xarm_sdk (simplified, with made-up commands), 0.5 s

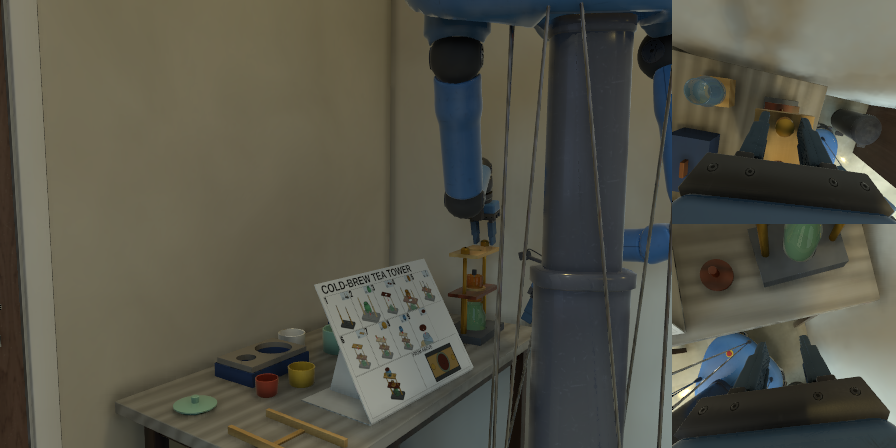R 348 -21 115, 36 26 -89, 80 -58 16, 44. L 607 69 276, 21 -13 -97, -50 -86 0, 40. Base. Camera -1254 347 531, 99 9 -11, 9 -100 0
right.set_servo_cartesian([347.9, -21.0, 114.8, 170.1, -25.0, 58.3])
right.set_gripper_position(395)
left.set_servo_cartesian([607.0, 68.7, 276.2, 179.8, -14.4, -30.1])
left.set_gripper_position(363)
base.move(0.0, 0.0, 0.0)

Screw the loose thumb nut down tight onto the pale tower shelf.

right.set_servo_cartesian([348.2, -21.1, 114.6, 170.1, -25.0, 58.3])
left.set_servo_cartesian([605.9, 69.0, 272.7, 180.3, -0.4, -27.2])
left.set_gripper_position(128)
base.move(-0.1, -0.1, 0.0)
